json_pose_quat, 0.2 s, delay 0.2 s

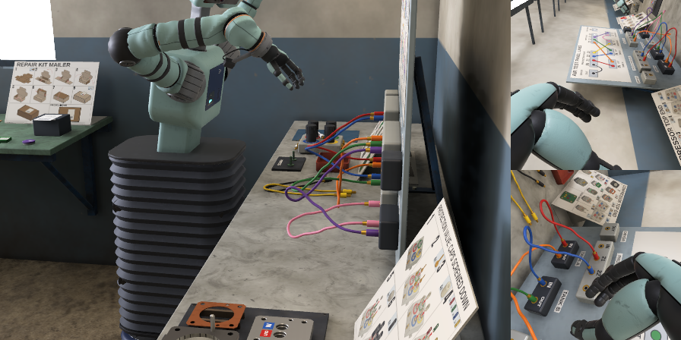R 433 -452 385, 59 -20 -79, 32 95 0, 27, tips 12 19 104, 18 59 105, 3 59 105. L 331 483 590, 68 -13 -72, -18 92 -34, 70, tips 13 3 105, 17 -78 106, 4 -81 105. Base. Camera 687 -2131 659, -20 94 -28, 98 20 -2
{"right": {"position": [0.433, -0.452, 0.385], "rotation": [0.323, 0.156, 0.932, -0.053], "gripper": 0.027, "thumb": [0.012, 0.019, 0.104], "index": [0.018, 0.059, 0.105], "middle": [0.003, 0.059, 0.105]}, "left": {"position": [0.331, 0.483, 0.590], "rotation": [0.350, -0.149, 0.916, -0.128], "gripper": 0.070, "thumb": [0.013, 0.003, 0.105], "index": [0.017, -0.078, 0.106], "middle": [0.004, -0.081, 0.105]}, "base": [0.000, 0.000, 0.000]}

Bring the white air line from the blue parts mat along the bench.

{"right": {"position": [0.433, -0.451, 0.385], "gripper": 0.028}, "left": {"position": [0.334, 0.508, 0.498], "rotation": [0.335, -0.138, 0.925, -0.115], "gripper": 0.036, "thumb": [0.013, -0.018, 0.104], "index": [0.017, -0.063, 0.105], "middle": [0.004, -0.062, 0.105]}}
